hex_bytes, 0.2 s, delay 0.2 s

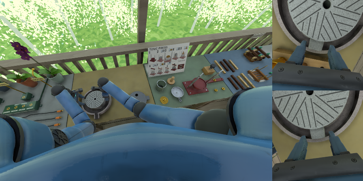R -264 750 327, -17 98 -3, -20 0 98, 58. L -472 749 284, 16 99 5, 25 1 -97, 58. Base. Camera 1597, 0 89 46, 100 0 0

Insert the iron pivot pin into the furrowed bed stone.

5F37997997FA8808006267AA8A77DD8D97C955D626800800800
